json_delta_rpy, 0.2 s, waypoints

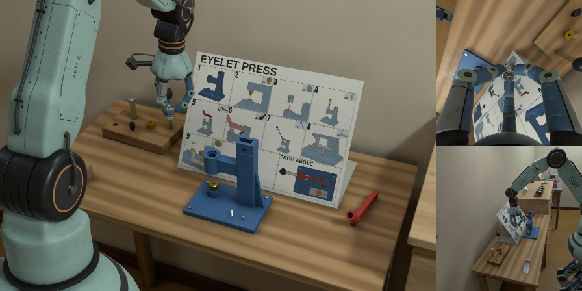R 456 -37 976, -8 8 -99, 99 -7 -8, 18, tips 0 -17 146, 15 8 146, -15 8 146. Base. Camera -676 -530 1748, 77 26 -59, 29 -96 -4

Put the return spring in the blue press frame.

{"arm": {"position": {"x": -26.0, "y": -42.8, "z": 17.5}, "rotation": {"roll": 1.8, "pitch": 1.3, "yaw": 7.4}, "grip": 0.02, "thumb": {"thumb_x": 0.0, "thumb_y": 6.8, "thumb_z": -3.1}, "index": {"index_x": -9.7, "index_y": -5.2, "index_z": -5.1}, "middle": {"middle_x": 9.6, "middle_y": -5.3, "middle_z": -5.1}}, "base": {"forward": 0.0, "left": 0.1, "turn_left": 0.0}}
